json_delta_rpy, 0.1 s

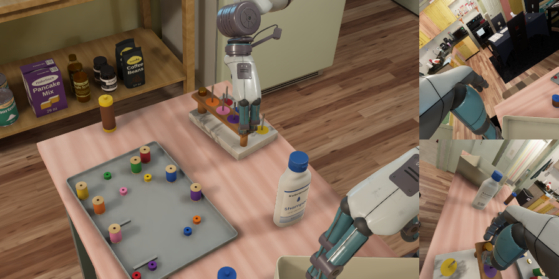R 474 -451 991, 1 -1 -100, 43 90 0, 25, tips 22 35 153, 34 80 154, 9 80 154. L 687 157 1330, 0 0 -100, -100 0 0, 119, tips 22 14 152, 30 -130 154, 6 -130 154. Base. Camera 1052 411 1886, -35 -64 -68, -88 47 2

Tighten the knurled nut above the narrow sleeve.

{"right": {"grip": 0.09, "thumb": {"thumb_x": 0.4, "thumb_y": 1.9, "thumb_z": 0.0}, "index": {"index_x": 0.0, "index_y": 2.3, "index_z": 0.1}, "middle": {"middle_x": 0.0, "middle_y": 2.3, "middle_z": 0.1}}}
